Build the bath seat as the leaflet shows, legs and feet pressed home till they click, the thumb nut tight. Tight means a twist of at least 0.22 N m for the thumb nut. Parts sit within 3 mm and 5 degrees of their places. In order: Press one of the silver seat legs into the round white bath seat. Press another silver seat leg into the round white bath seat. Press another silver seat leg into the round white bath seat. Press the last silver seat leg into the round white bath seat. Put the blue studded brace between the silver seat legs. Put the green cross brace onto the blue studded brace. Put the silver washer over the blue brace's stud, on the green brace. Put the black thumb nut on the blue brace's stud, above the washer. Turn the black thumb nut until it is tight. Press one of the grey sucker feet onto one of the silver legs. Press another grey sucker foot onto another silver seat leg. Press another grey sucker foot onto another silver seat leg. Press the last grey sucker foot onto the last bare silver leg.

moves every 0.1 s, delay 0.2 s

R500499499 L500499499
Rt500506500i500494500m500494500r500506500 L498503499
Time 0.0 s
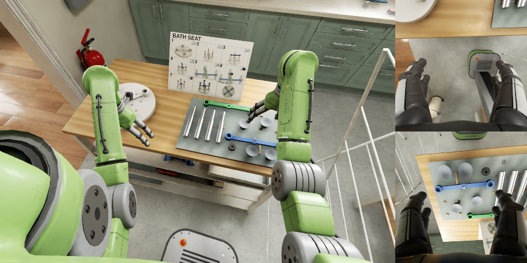C557 R569648358500600500404500527126t518426647i518574647m482574647r482426647e560612286 L440648342500600500596500473126t518574647i518426647m482426647r482574647e455611271 E516557

Rt500512500i500489500m500489500r500511500 L495508499
Rt500511500i500489500m500489500r500511500 L488518499501499500500
Rt500509499i500490499m500490499r500510499 L480529499
Rt500506500i500489500m500489500r500511500 L473540499501499501500
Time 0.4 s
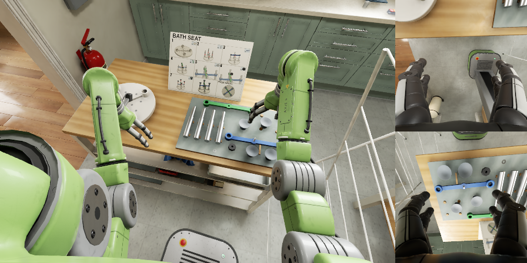C557 R569648358500600500404500528114t518435647i518565647m482565647r482435647e560612286 L438650343500600500596500473126t518574647i518426647m482426647r482574647e454612271 E516557

Rt500505500i500489500m500489500r500511500 L468548500501498502500
Rt500505500i500488500m500488500r500512500 L466552500
Rt500507500i500489500m500489500r500511500 L465552499502498501500
Rt500508500i500489500m500489500r500511500 L466551498
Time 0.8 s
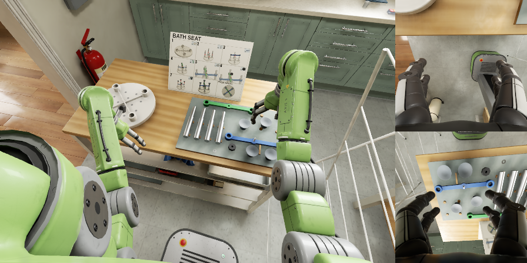C557 R569648358500600500404500528093t518444647i518552647m482552647r482448647e560612286 L427668343499600500597501475126t518574647i518426647m482426647r482574647e453622272 E516557

Rt500508500i500488500m500488500r500512500 L466550497502499502500
Rt500509500i500488500m500488500r500512500 L468547491502499502500
Rt500509500i500488500m500488500r500512500 L471542481
Rt500509500i500494500m500494500r500506500 L476534467501499500500
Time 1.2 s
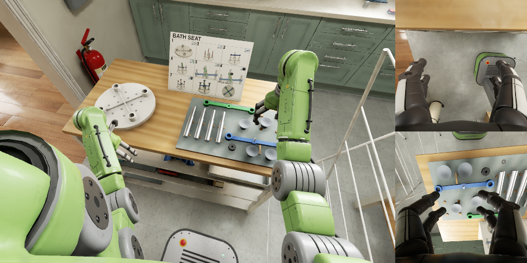C557 R569648358500600500404500528069t518453647i518538647m482538647r482462647e560612286 L413689342499600501597501477126t518574647i518426647m482426647r482574647e450631273 E516557

Rt500511500i500495500m500495500r500505500 L479527454
Rt500512500i500496500m500496500r500504500 L482523446500500499500
Rt500503500i500493499m500493499r500507499 L484521443499500499500
Rt500513496i500478493m500478493r500522493 L487523444498499499500
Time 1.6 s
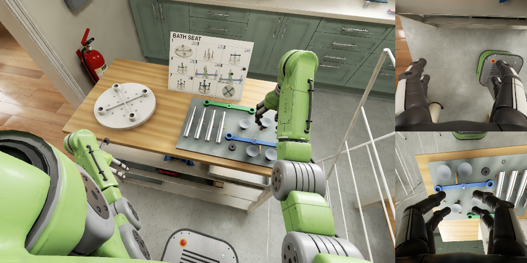C557 R569648358500600500404500528048t518466647i518529647m482529647r482471647e560612286 L403703328500600502597501478126t518574647i518426647m482426647r482574647e450636267 E516557

Rt500502500i500498500m500498500r500502500 L492527448498498500500
Rt500512498i500490497m500490497r500510497 L499531457499496501500
Rt500498502i500511503m500511503r500489503 L505533467499495502500
L508529477499495502500
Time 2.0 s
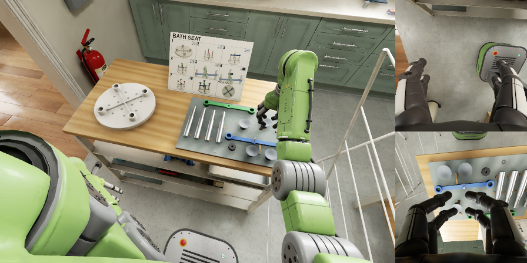C557 R569648358500600500404500528027t518475646i518518645m482518645r482482645e560612287 L398714306502600501598498480126t518574647i518426647m482426647r482574647e455638259 E516557

L508520486500496502500
Rt500498500 L506511493500498501500
hold
hold
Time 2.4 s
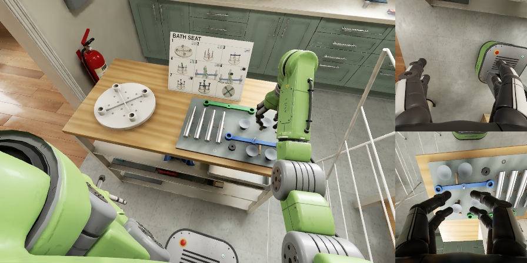C557 R569648358500600500404500528036t518474647i518526646m482526646r482474646e560612287 L400725298500600500599500486126t518574647i518426647m482426647r482574647e460640255 E516557

hold
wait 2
R501499497
L500499499
hold
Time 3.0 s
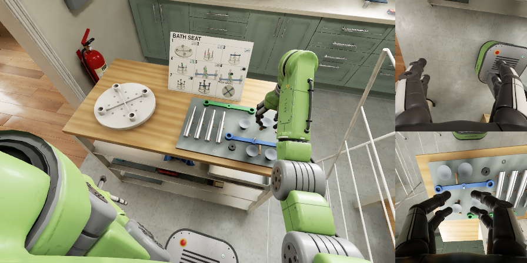C557 R570648358500600500404500527037t518474646i518526647m482526647r482474647e560612286 L401725298500600500599500486126t518574647i518426647m482426647r482574647e461640255 E516557

hold
hold
B502502503
B506509510
R500499499 L500500499 B512518520
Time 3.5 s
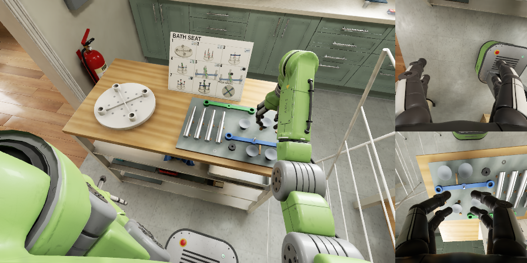C557 R570648358500600500404500528037t518474646i518526647m482526647r482474647e560612286 L401725298500600500599500486126t518574647i518426647m482426647r482574647e461640255 E516557

B518528530
B524536540
B529544548
B532550554
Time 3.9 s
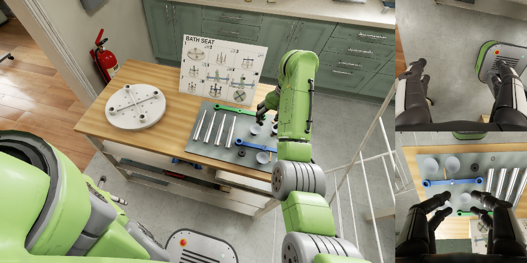C557 R569648359500600500404500528037t518474646i518526647m482526647r482474647e558612288 L400725299499600500599501486126t518574647i518426647m482426647r482574647e459640257 E516557

L499500500 B534555559
B536558563
B537559564
B537559564
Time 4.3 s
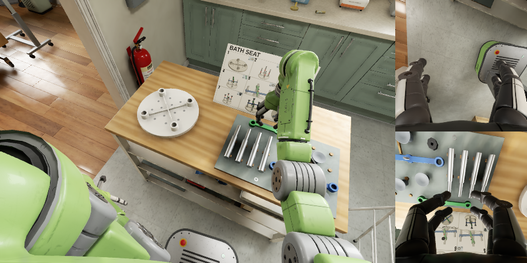C557 R569648358500600500404500527037t518474646i518526647m482526647r482474647e563612282 L400725297500600500599500486126t518574647i518426647m482426647r482574647e463640252 E516557

B535557562
B533554559
B531549553
B527542546
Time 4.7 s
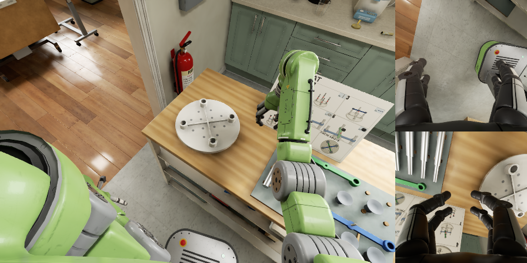C557 R570648357500600500404500528037t518474646i518526647m482526647r482474647e560612285 L401725297500600500599500486126t518574647i518426647m482426647r482574647e461640253 E516557

B522534537
B517525528
B511515518
B505506508
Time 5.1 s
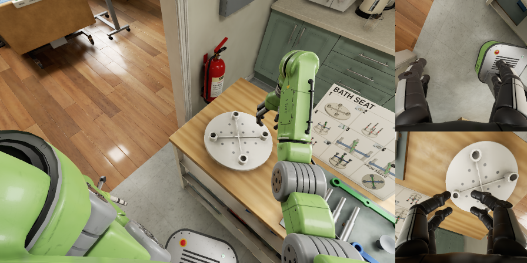C557 R570648357501600499404501528037t518474646i518526647m482526647r482474647e563612282 L402725296500600500599500486126t518574647i518426647m482426647r482574647e464640252 E516557

hold
hold
hold
hold
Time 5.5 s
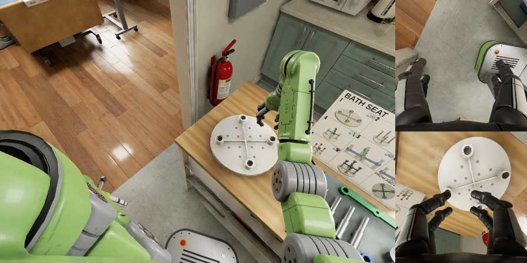C557 R570648357500600500404500528037t518474646i518526647m482526647r482474647e561612286 L401725297500600500599500486126t518574647i518426647m482426647r482574647e462640254 E516557

hold
hold
hold
hold
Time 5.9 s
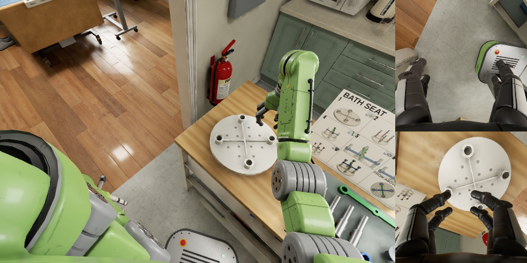C557 R570648358500600500404500527037t518474646i518526647m482526647r482474647e561612286 L401725298500600500599500486126t518574647i518426647m482426647r482574647e461640254 E516557

hold
E492500
E470500
E438501
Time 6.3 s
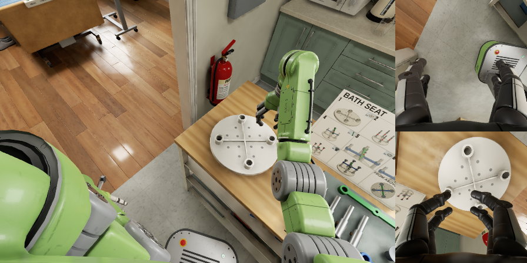C557 R569648358500600500404500527037t518474646i518526647m482526647r482474647e560612287 L400725297500600500599500486126t518574647i518426647m482426647r482574647e461640255 E516557

E403501
E376501
E360501
E360501
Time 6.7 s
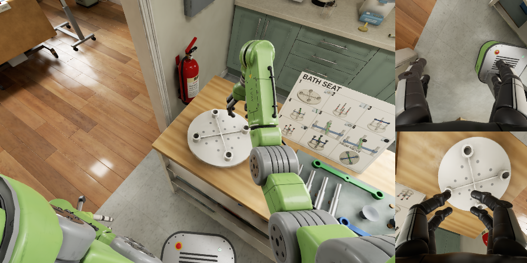C557 R525648373500600500400500494037t518474646i518526647m482526647r482474647e539612302 L385725261500600500598500519126t518574647i518426647m482426647r482574647e456640240 E497557

E375501
E404501
E441501
hold
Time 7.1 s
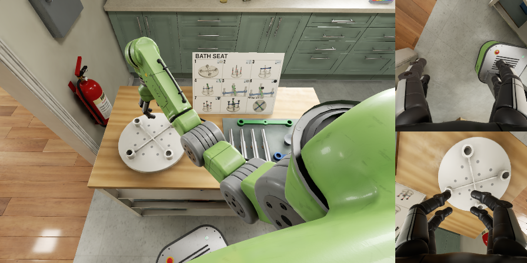C557 R448648365500600500417500444037t518474646i518526647m482526647r482474647e497612312 L387725196500600500574500567126t518574647i518426647m482426647r482574647e458640215 E466557

hold
hold
hold
hold
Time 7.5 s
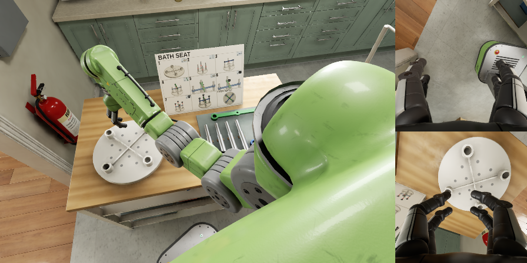C558 R435648359500600500423500436037t518474646i518526647m482526647r482474647e490612311 L391725185500600500567500574126t518574647i518426647m482426647r482574647e460640211 E460557

hold
R504500500500497500500
R508502500500493500500
R515504499500487500500e512499495 Le500501500
R522506499500481500500e517497492 Le500502500
R528508499500476500500
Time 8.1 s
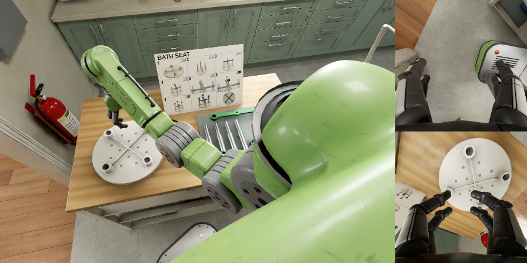C558 R437648359500600500427500432037t518474646i518526647m482526647r482474647e490612311 L391725185500600500567500574126t518574647i518426647m482426647r482574647e460640211 E460557

R531510500500473500500
R532510500500471500500
R531511500500471500500
R531511500500471500500
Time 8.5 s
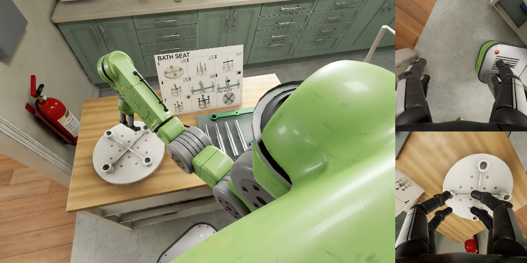C558 R448653359500600500457500410037t518474646i518526647m482526647r482474647e501614306 L391726185500600500567500574126t518574647i518426647m482426647r482574647e460641211 E460557

R532511500500471499500
R532510499500471499500
R532510499500471500500
R532510500500471500500
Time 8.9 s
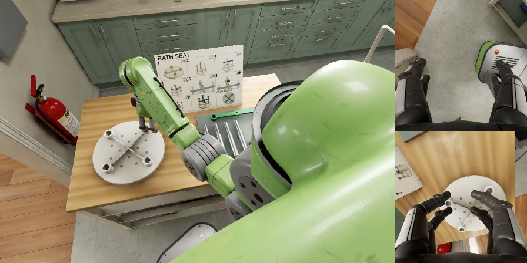C558 R459657359500600500492500400037t518474646i518526647m482526647r482474647e507616303 L391726185500600500567500574126t518574647i518426647m482426647r482574647e460641211 E460557

R531510500500471499500
R531510499500471499500
R531511499500471500500
R532511499500472500500
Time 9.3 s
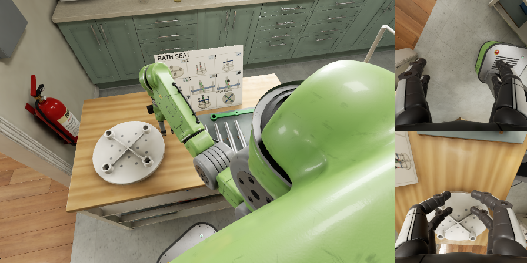C558 R472661359500600500534500406037t518474646i518526647m482526647r482474647e515618298 L391726185500600500567500574126t518574647i518426647m482426647r482574647e460641211 E460557

R532510500500472500500
R531510500500471500500
R531510499500471499500
R532510499501471499500
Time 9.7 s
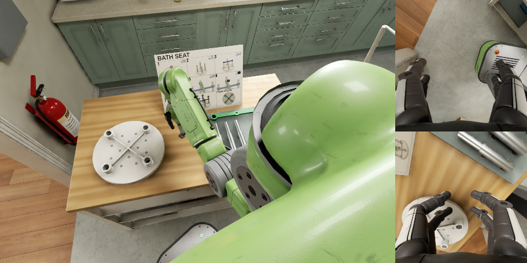C558 R487666359499600500573500431037t518474646i518526647m482526647r482474647e523618292 L391726185500600500567500574126t518574647i518426647m482426647r482574647e460641211 E460557

R532510499501471500500
R531510499500471500500
R531511500500471500500
R531511500500471500500
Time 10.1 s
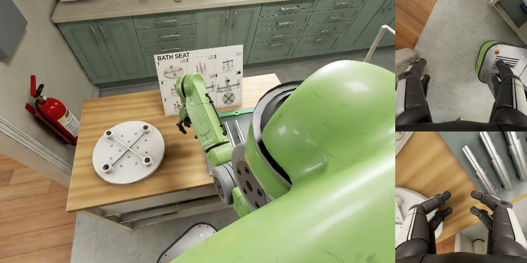C558 R498670359500600500593501462037t518474646i518526647m482526647r482474647e526618288 L391726185500600500567500574126t518574647i518426647m482426647r482574647e460641211 E460557

R529512499500473499500
R524512499501478499500
R519513500501483500500
R511511500500489500500
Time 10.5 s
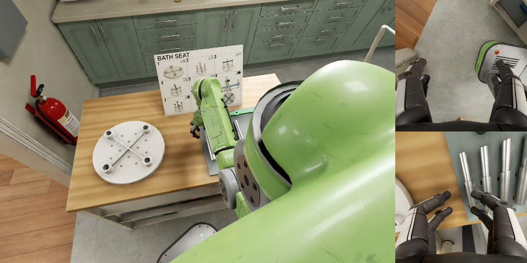C558 R510675359499600500600501502037t518474646i518526647m482526647r482474647e529618285 L391726185500600500567500574126t518574647i518426647m482426647r482574647e460641211 E460557

R505509499
R502505499
R501501499500500500500
R501499500
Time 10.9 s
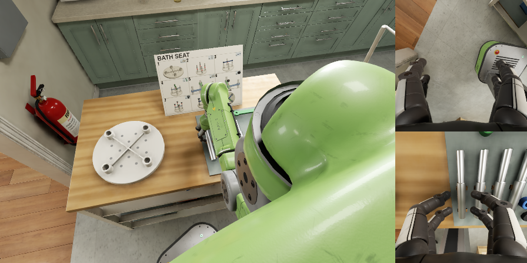C558 R515680359500600500598500520037t518474646i518526647m482526647r482474647e530619284 L391726185500600500567500574126t518574647i518426647m482426647r482574647e460641211 E460557

hold
hold
R500504500
R500509500
R500516500501500500500
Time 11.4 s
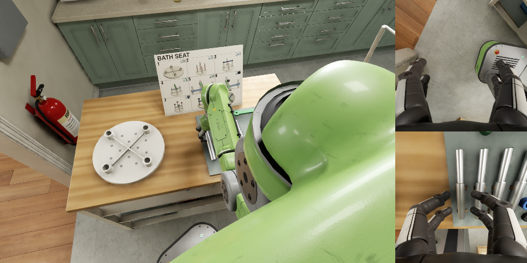C558 R516680359500600500598500520037t518474646i518526647m482526647r482474647e530619284 L391726185500600500567500574126t518574647i518426647m482426647r482574647e460641211 E460557

R500522499
R501525499
R501523500
R501516500
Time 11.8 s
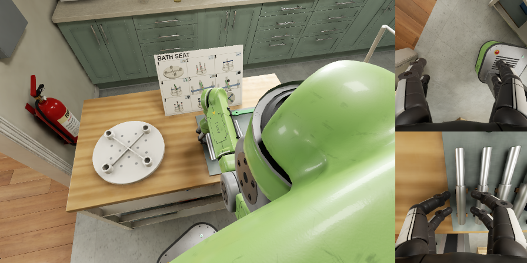C558 R515686360500600500598500520037t518474646i518526647m482526647r482474647e530622284 L391726185500600500567500574126t518574647i518426647m482426647r482574647e460641211 E460557

R500510499
hold
hold
R501501500500500500500
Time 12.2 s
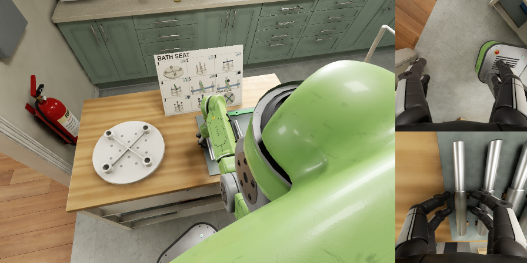C558 R515694359500600500598500519037t518474646i518526647m482526647r482474647e530624284 L391726185500600500567500574126t518574647i518426647m482426647r482574647e460641211 E460557

Rt500503500i500497500m500498500r500503500
Rt500508500i500492500m500492500r500508500
Rt500512500i500488500m500488500r500512500
Rt500505500i500495500m500495500r500505500
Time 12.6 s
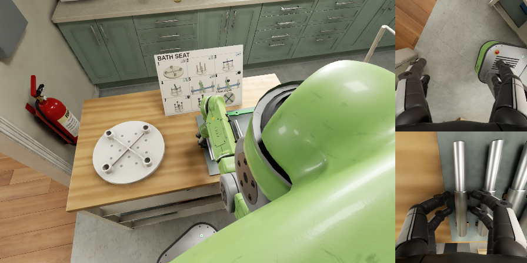C558 R516694360500600500598500519036t518474646i518526647m482526646r482474647e530624284 L391726185500600500567500574126t518574647i518426647m482426647r482574647e460641211 E460557

Rt500507497i500489496m500489496r500511496
Rt500518491i500473487m500474487r500526487
Rt500528484i500461476m500461476r500539476
Rt500529484i500460475m500461476r500540475
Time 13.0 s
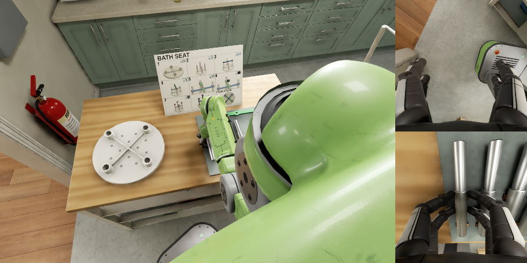C558 R516694360500600500598500520020t518482646i518518646m482518646r482482646e530624284 L391726185500600500567500574126t518574647i518426647m482426647r482574647e460641211 E460557

Rt500528485i500461476m500462477r500539476
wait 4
R500499499
hold
hold
hold
R500494500
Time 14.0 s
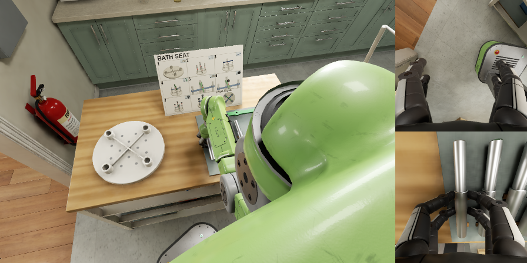C558 R515694360500600500598500520018t518483645i518517645m482517645r482483645e530624284 L391726185500600500567500574126t518574647i518426647m482426647r482574647e460641211 E460557

R500487500
R498476500501500500500
R495467500503500499500
R484461500507500498500
R472461502511501497500
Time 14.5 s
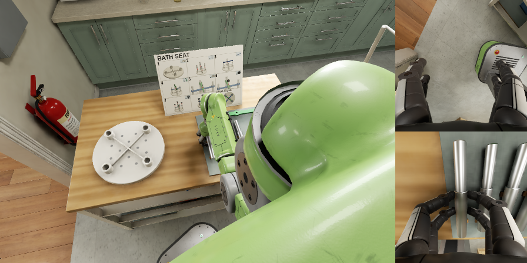C558 R515689360500600501598500519018t518483645i518517645m482517645r482483645e530623283 L391726185500600500567500574126t518574647i518426647m482426647r482574647e460641211 E460557

R458464503517502496500e498507489 Le500501500
R449468503522502496500e498517490 Le500500500
R444472497525501498500e500522489 Le500499500
R444474491526500500500
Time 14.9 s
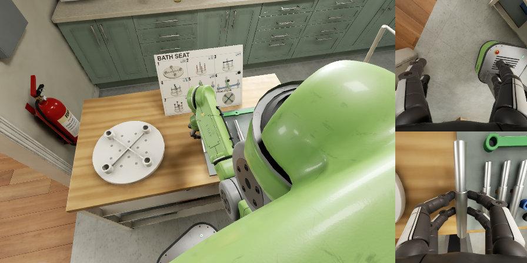C557 R504673361504598517598493517018t518483645i518517645m482517645r482483645e529621280 L391725185500600500567500574126t518574647i518426647m482426647r482574647e460641211 E460557

R446478481526499503500
R448480474527497506500
R452484470527496507500
R456487470527496507500
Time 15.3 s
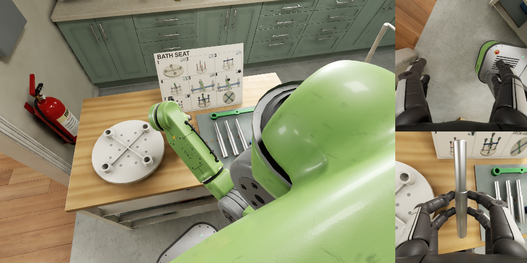C558 R481660359506585552598486512018t518483645i518517645m482517645r482483645e531626274 L391724185500600500567500574126t518574647i518426647m482426647r482574647e460639211 E460557

R463492472528497508500
R471496473528497508500
R477500474528497508500
R480503476527498508500
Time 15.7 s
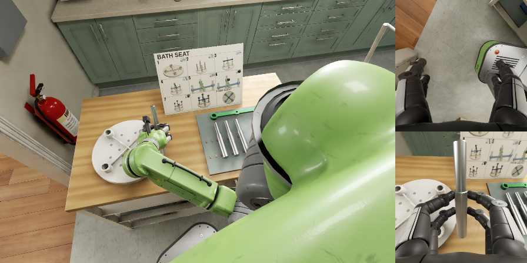C557 R460653346494554584599492512018t518483645i518517645m482517645r482483645e537632272 L391724185500600500567500574126t518574647i518426647m482426647r482574647e460639212 E460557

R482505478526498507500
R484508479525498507500
R487512483520498506500
R491515489514499504500
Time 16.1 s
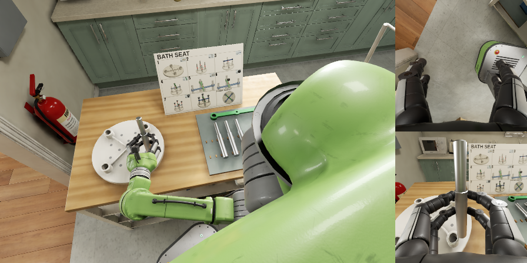C558 R452653338488523597599497513018t518483645i518517645m482517645r482483645e537635274 L391724185500600500567500574126t518574647i518426647m482426647r482574647e460639211 E460557

R496514494507500502500
R499512498
R501507500500499500500
hold
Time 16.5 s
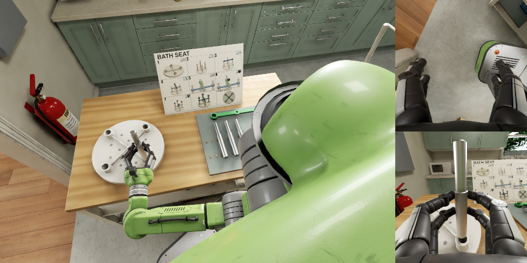C557 R448658332486500599599500514018t518483645i518517645m482517645r482483645e532639274 L391724185500600500567500574126t518574647i518426647m482426647r482574647e460639211 E460557

hold
hold
hold
hold
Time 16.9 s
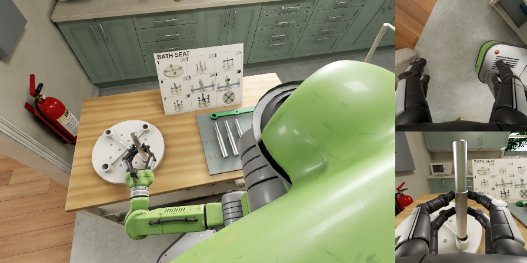C557 R448660332485500599599500515018t518483645i518517645m482517645r482483645e531639274 L391724185500600500567500574126t518574647i518426647m482426647r482574647e460639211 E460557

R501500500
R502502500
R502503500
R502504500
R502504500500501499500
R502504500
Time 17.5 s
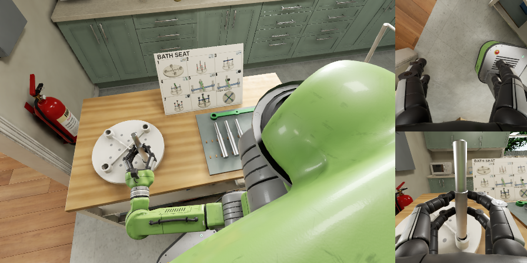C557 R448661332485500599599500515018t518483645i518517645m482517645r482483645e532639274 L391724185500600500567500574126t518574647i518426647m482426647r482574647e460639211 E460557

R501504500500500500500
R501505500
R501505500
R501506500
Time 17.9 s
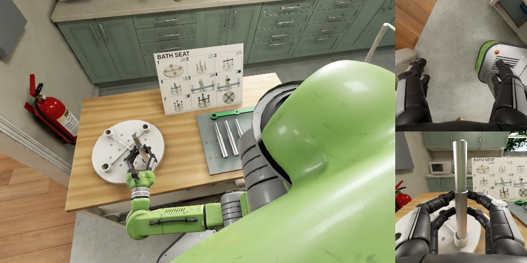C557 R449663332486500599599499514018t518483645i518517645m482517645r482483645e531639274 L391724185500600500567500574126t518574647i518426647m482426647r482574647e460639211 E460557

R501507500
R501505500
R501505499
R501505499
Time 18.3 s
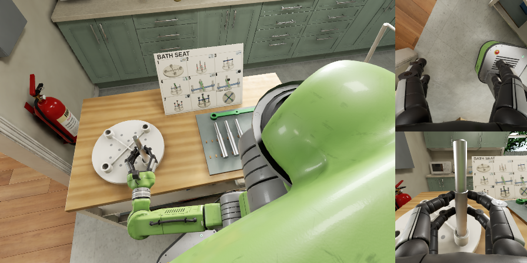C558 R448665332486500599599499514018t518483645i518517645m482517645r482483645e530640274 L391724185500600500567500574126t518574647i518426647m482426647r482574647e460639211 E460557

R501505499
R501505500
R501505499
R501505499
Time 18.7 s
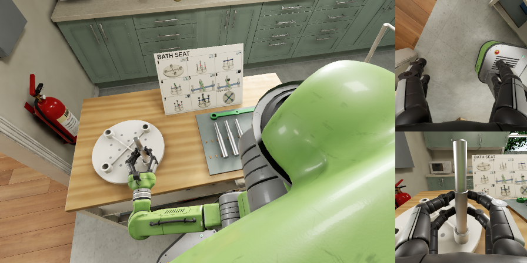C558 R448667332486500599599499514018t518483645i518517645m482517645r482483645e529640274 L391724185500600500567500574126t518574647i518426647m482426647r482574647e460639211 E460557

R501505499
R501505500
R501505499m500463479
R502505499
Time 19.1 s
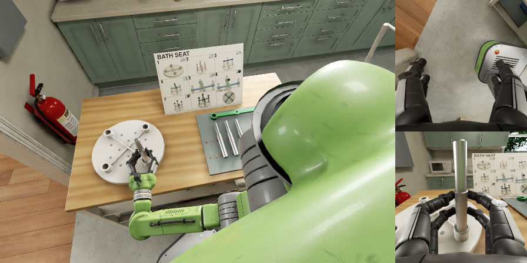C558 R448669332486500599599499514018t518483645i518517645m482517645r482483645e529640274 L391724185500600500567500574126t518574647i518426647m482426647r482574647e460639211 E460557

R502506499
R502507499
R500500500500500500500
R501500499m500461477
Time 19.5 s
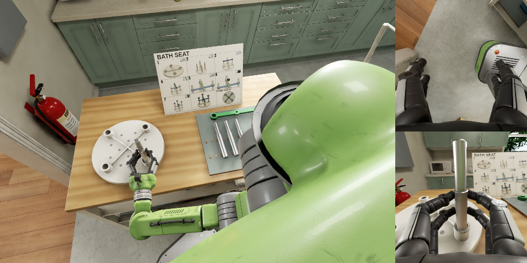C557 R448670333486499599599500514018t519483645i518517645m482517645r482483645e528641274 L391724185500600500567500574126t518574647i518426647m482426647r482574647e460639212 E460557

R501500499
hold
hold
hold
